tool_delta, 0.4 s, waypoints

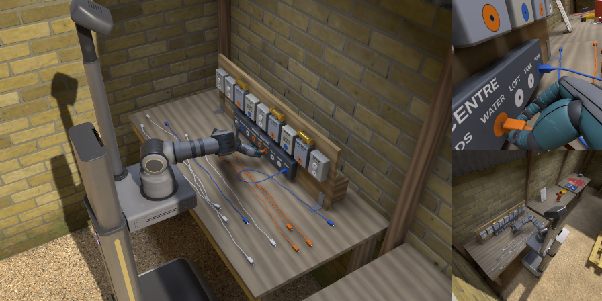R 150 1258 1535, 71 55 44, 52 0 -85, 4, tips 13 25 104, 13 47 105, 6 37 53. Base. Camera 1318, -1 63 78, 100 1 0

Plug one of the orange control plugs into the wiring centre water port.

R506499508500500500496t505529488i506472485m500501499 B500500500
